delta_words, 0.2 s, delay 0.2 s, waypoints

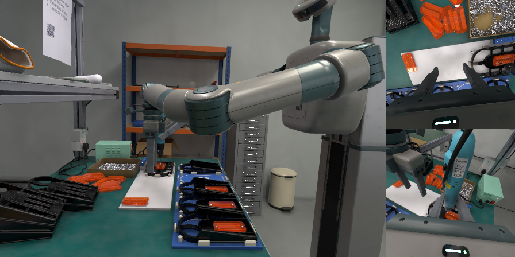R -132 173 1013, -75 58 -31, -38 0 93, 36. L -138 252 839, 0 100 0, -4 0 100, 79. Base. Camera 328, 0 13 99, 100 -4 0

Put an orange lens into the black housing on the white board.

R down 6 tipaway 0 close 10 L right 1 near 1 tipaway 0 B500500500
